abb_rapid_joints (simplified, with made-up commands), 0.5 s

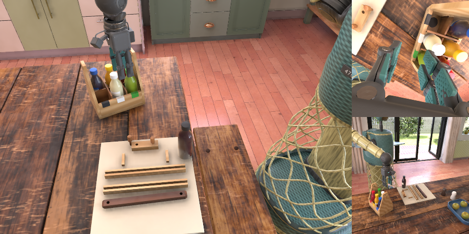R joints 131 38 33 90 -56 -66 24, 815 -341 213, 0 0 -100, 8 -100 0, 43. Torso joints 589. Camera 941 412 741, -27 -65 -71, -92 39 0
MoveAbsJ [131.2,38.2,33.4,90.3,-55.8,-65.8,23.7], v10, fine, tool0;
g_MoveTo 43.2;
Set_torso [589.0];

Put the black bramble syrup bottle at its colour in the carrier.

MoveAbsJ [133.0,32.9,35.0,99.5,-55.3,-61.5,35.1], v300, fine, tool0;
Set_torso [587.3];
